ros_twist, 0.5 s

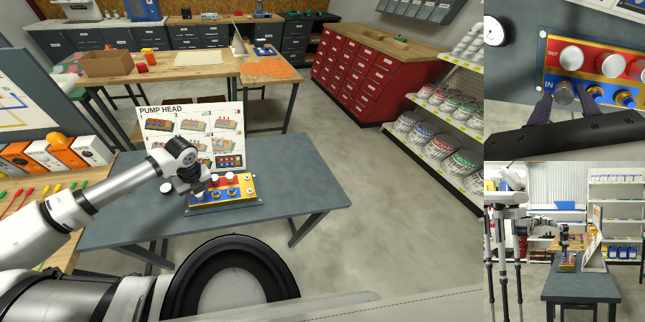R 552 110 81, 1 0 -100, 43 -90 0, 46. Base. Head -7 50. Camera 247 -10 606, 64 -8 -76, -12 -99 0

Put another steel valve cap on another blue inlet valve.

twist: {linear: {x: 0.010, y: 0.033, z: 0.054}, angular: {x: 0.00, y: 0.00, z: 0.22}}
gripper: {position: 0.050}
cmd_vel: {linear: {x: 0.000, y: 0.000}, angular: {z: 0.000}}
head: {pan: 0.00, tilt: 0.00}
